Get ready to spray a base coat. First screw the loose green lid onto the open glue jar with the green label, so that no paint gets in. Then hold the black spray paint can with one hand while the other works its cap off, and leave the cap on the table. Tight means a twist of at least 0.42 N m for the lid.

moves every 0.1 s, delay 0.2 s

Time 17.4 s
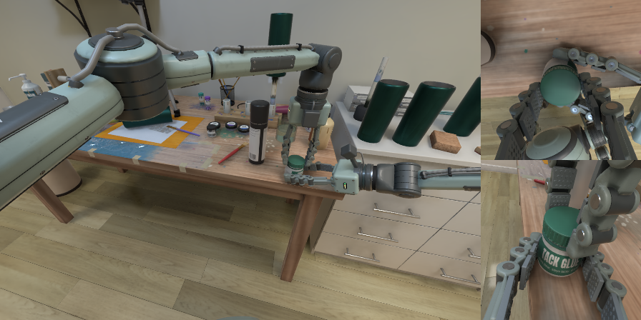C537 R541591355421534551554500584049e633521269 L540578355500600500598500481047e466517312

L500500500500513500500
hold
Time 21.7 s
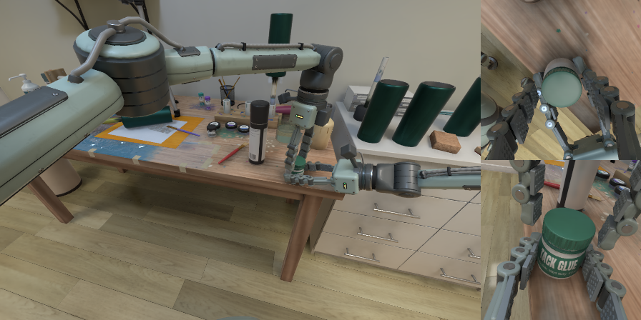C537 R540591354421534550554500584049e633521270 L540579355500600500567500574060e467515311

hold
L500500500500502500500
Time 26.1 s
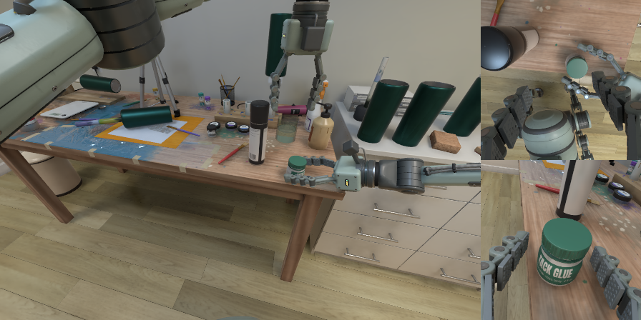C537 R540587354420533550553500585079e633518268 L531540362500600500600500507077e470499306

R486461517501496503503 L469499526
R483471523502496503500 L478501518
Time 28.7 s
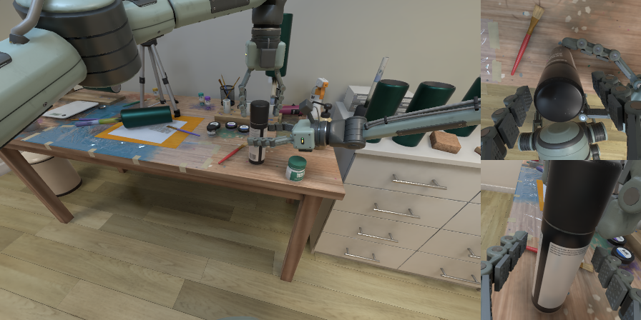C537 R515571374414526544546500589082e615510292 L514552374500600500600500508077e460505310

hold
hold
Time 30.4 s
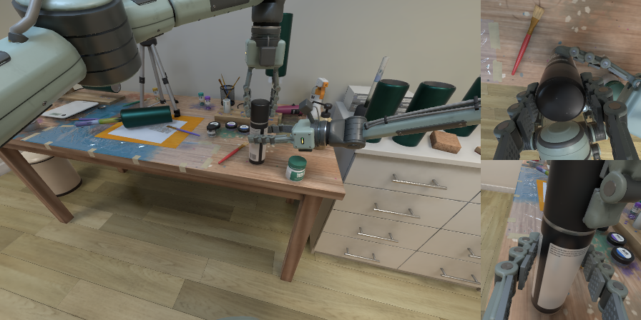C537 R515571374414526544546500589051e615510292 L514551374500600500600500508051e461505310

L500489500
L500484500
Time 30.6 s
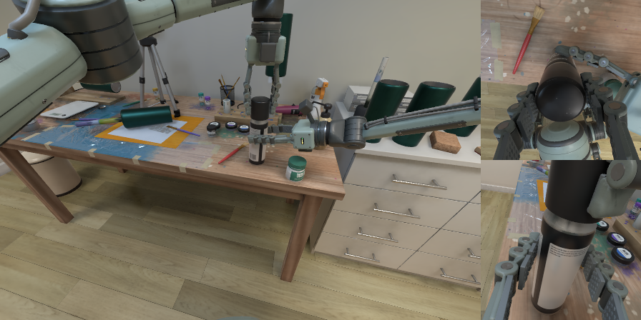C537 R515571374414526544546500589051e615510292 L514549374500600500600500508051e461504310

L500478500
L500480500
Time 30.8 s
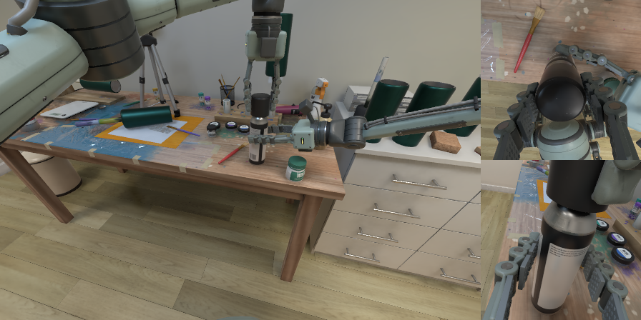C537 R515571374414526544546500589051e615510292 L514547374500600500600500508051e462503309

L501487499
L500494500
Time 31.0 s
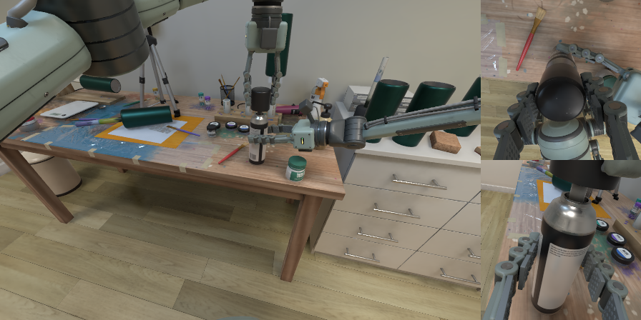C537 R515571374414526544546500589051e615510292 L514542374500600500600500508051e465502308

hold
hold
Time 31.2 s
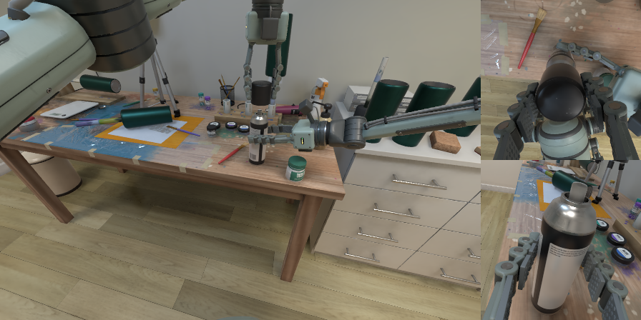C537 R515571374414526544546500589051e615510292 L514539374500600500600500508051e467501307

L500500500
R500500500500500500529 L499500500
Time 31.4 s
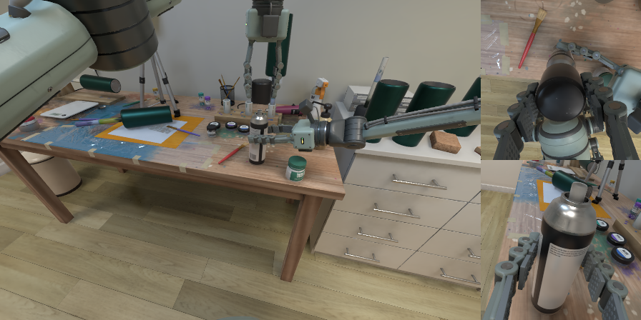C537 R515571374414526544546500589051e615510292 L514538374500600500600500508051e468500307

L493500502
L484500504
L470501507
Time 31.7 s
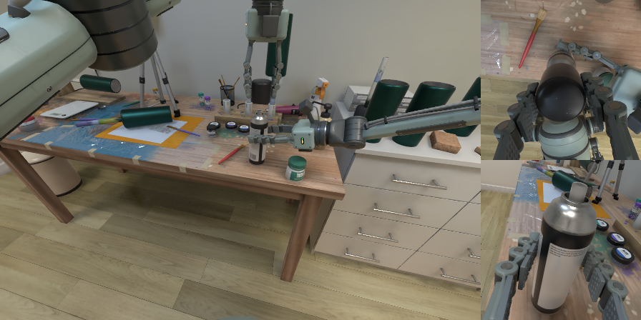C537 R515571374414526544546500589051e615510292 L514538374500600500600500508051e467500307

L458503510
L451512512e458502505
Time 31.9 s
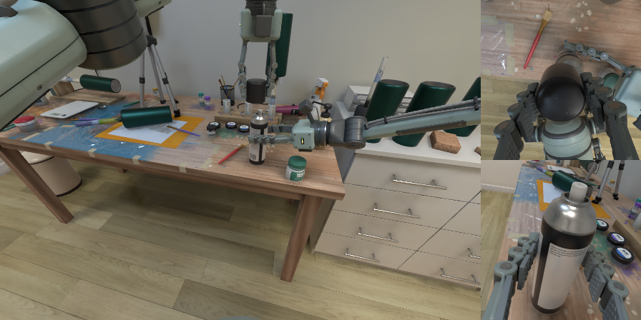C537 R515571374414526544546500589056e615510292 L509538375500600500600500508051e464500308

R501500499 L451523512e456507504
R504498498 L456534510e459513505
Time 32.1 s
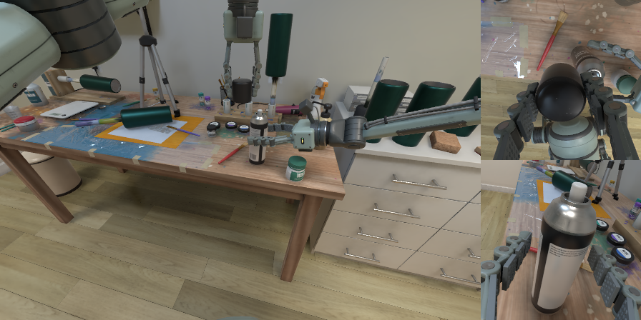C537 R515570374414526544546500589079e615510292 L499539378500600500600500508051e456501309

R509496496 L461541509
R517492492 L466545508
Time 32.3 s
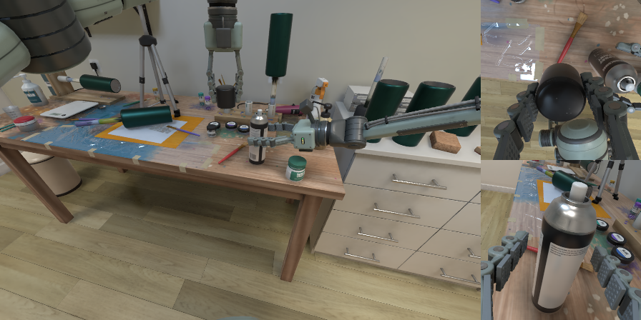C537 R515570374414526544546500589080e615510292 L488546380500600500600500508051e446502310

R524488488 L469546508
R529486484 L474546506
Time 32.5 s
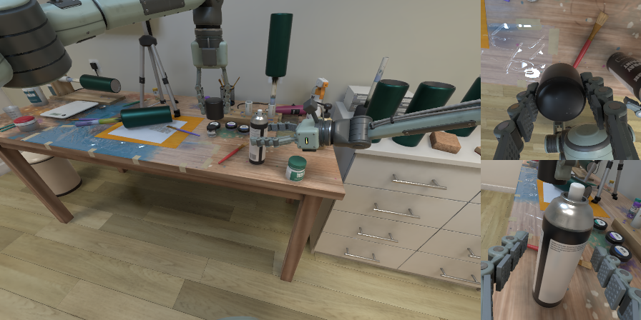C537 R518569372414526544546500589080e616509290 L480555382500600500600500508051e437506311

R531485483 L479545505e483521501
R531486484 L485543504e488518500
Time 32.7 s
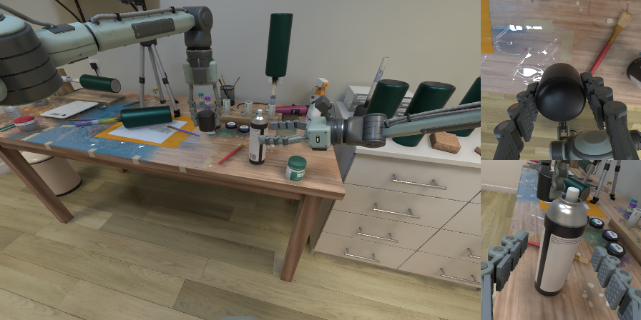C537 R524566369414526544546500589080e620507286 L473566384500600500600500508051e431511311

R527488486 L490539502e491516500
R519491490 L494530501
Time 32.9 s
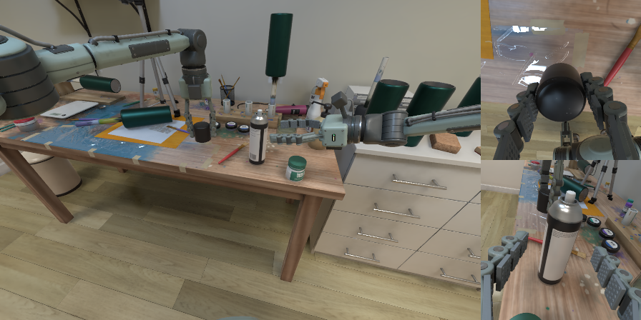C537 R531563366414525545546500589080e624504279 L469576385500600500600500508051e427516312

R511494494 L497519501
R505498497 L499512500
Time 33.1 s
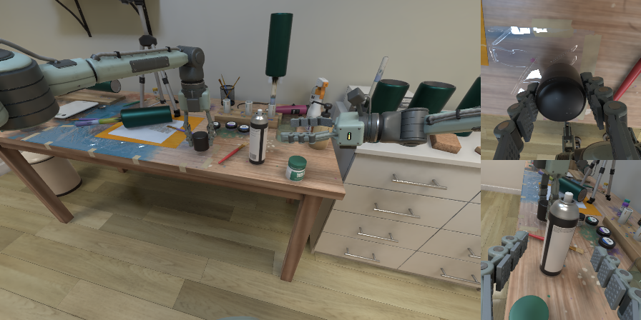C537 R536561363414525545546500589080e626502273 L468584385500600500600500508051e425520312

L500509500
hold
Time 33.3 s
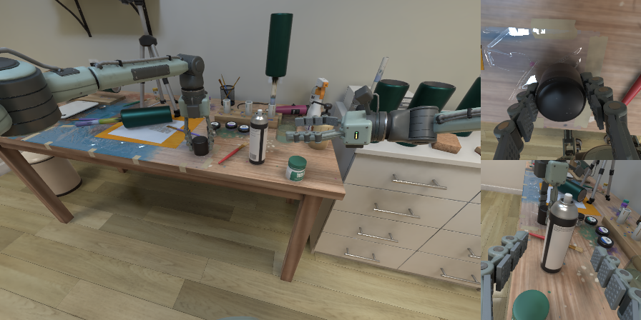C537 R538560362414526544546500589080e627501271 L467588385500600500600500508051e425522312

hold
hold
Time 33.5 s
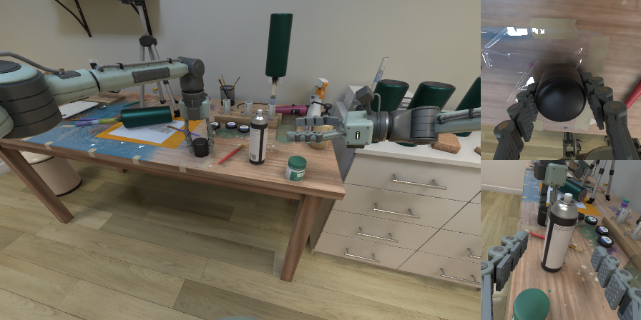C537 R538560362414526544546500589080e628501271 L467589385500600500600500508051e425523312

hold
L500504500500500500521
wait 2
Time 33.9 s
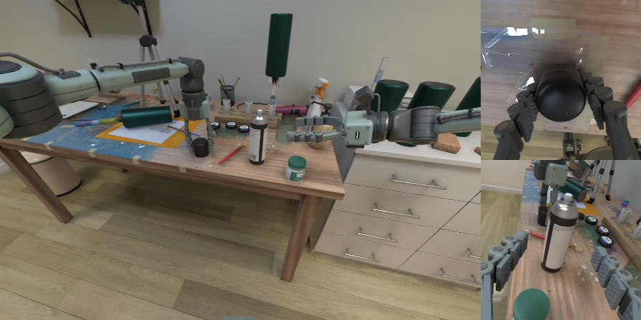C537 R538560362414526544546500589080e627501271 L467589385500600500600500508051e425523312

hold
R500499500
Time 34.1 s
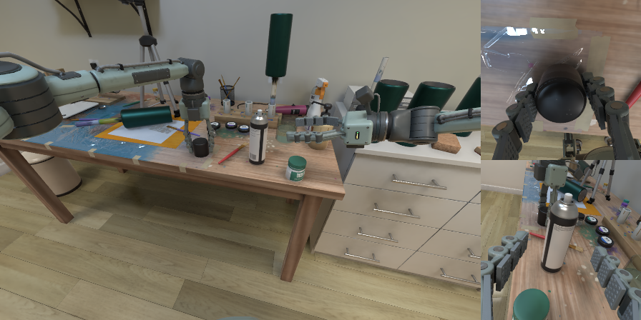C537 R538560362414526544546500589080e627501271 L467590385500600500600500508058e425524312

hold
L500498501
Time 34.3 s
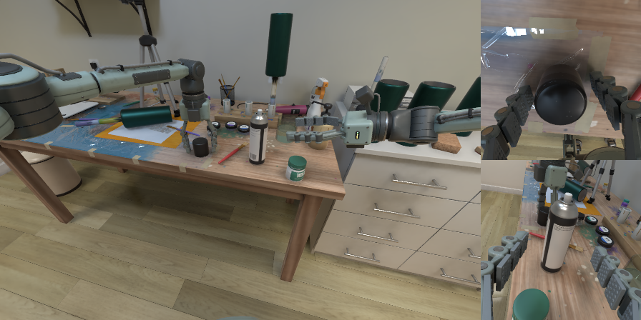C537 R538560362414526544546500589080e627501271 L467590385500600500600500508072e424524312

L500492500
L501485500
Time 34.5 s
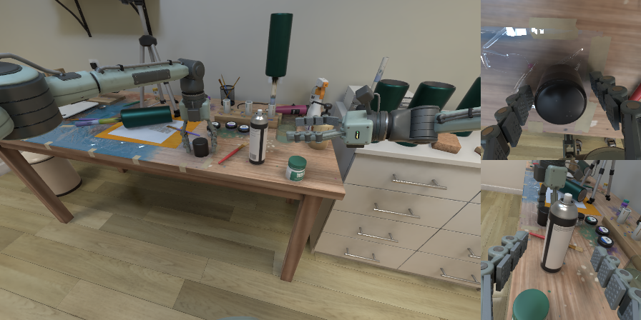C537 R538560362414526544546500589080e627501271 L467590385500600500600500508072e424524312

L500472500
L500459500
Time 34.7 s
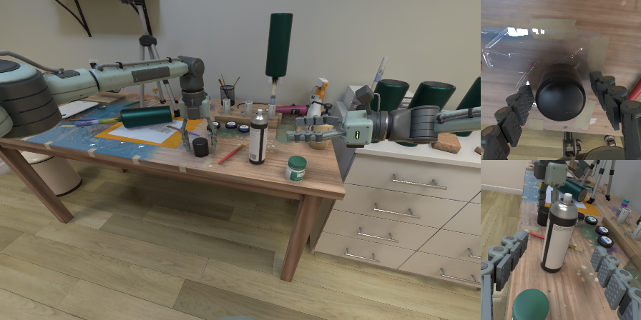C537 R538560362414526544546500589080e627501271 L467587385500600500600500508072e424523312

L500453500e506476498
L500456499e508475498
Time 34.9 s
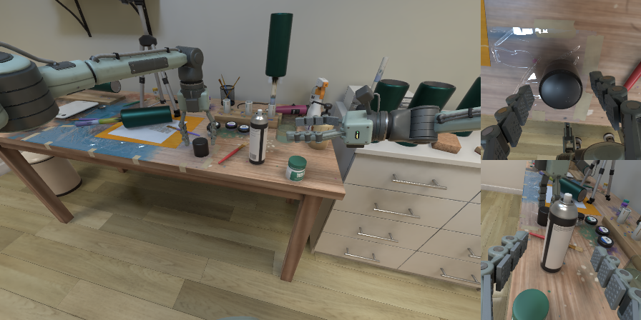C537 R538560362414526544546500589080e627501271 L467580385500600500600500508072e425521311

L500467499e507483499
L500480500
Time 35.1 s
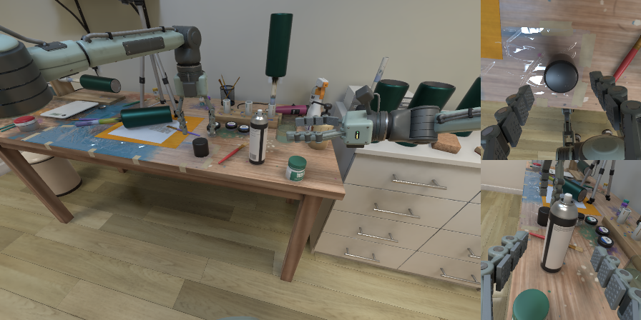C537 R538560362414526544546500589080e627501271 L467570385500600501600500508072e426516311

L500492500
hold
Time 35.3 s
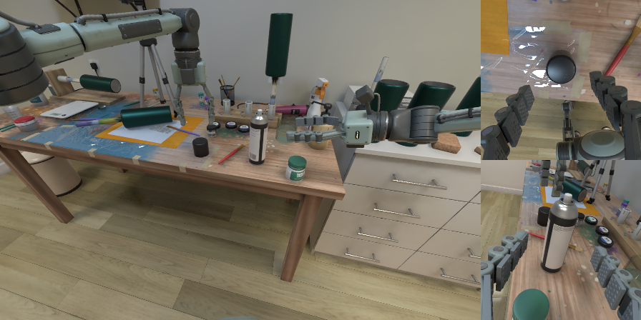C537 R538560362414526544546500589080e627501271 L467563385500600500600500508072e427511311

hold
hold
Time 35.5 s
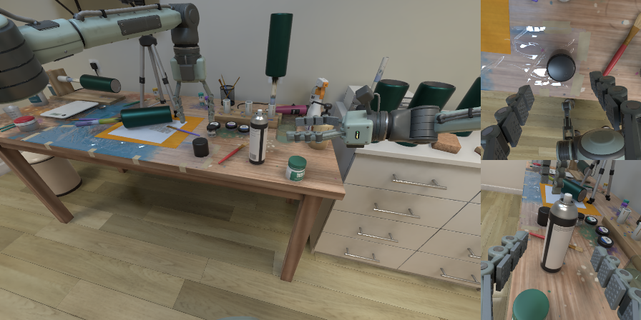C537 R538560362414526544546500589080e627501271 L467562385500600500600500508072e428511310

hold
hold
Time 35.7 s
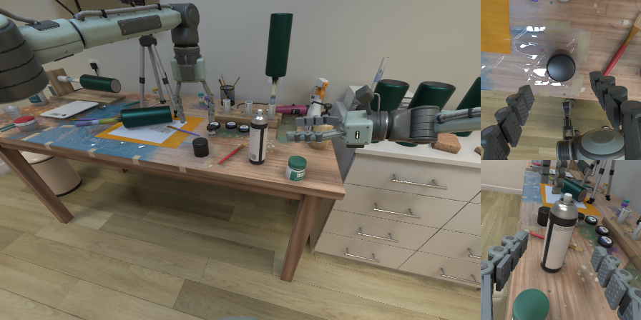C537 R538560362414526544546500589080e627501271 L467562385500600500600500508072e428511310

hold
hold
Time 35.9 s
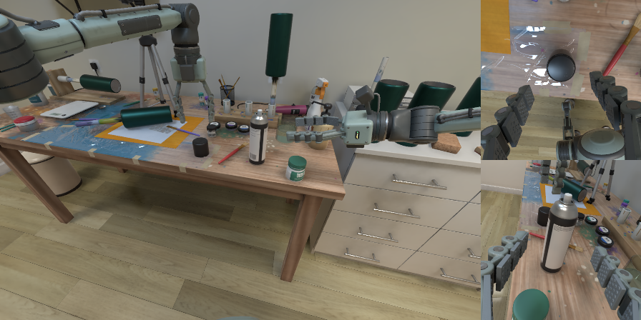C537 R538560362414526544546500589080e627501271 L467562385500600500600500508072e428511310

hold
hold
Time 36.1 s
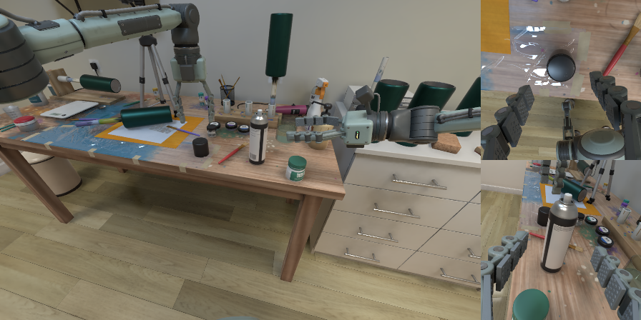C537 R538560362414526544546500589080e627501271 L467562385500600500600500508072e428511310

done
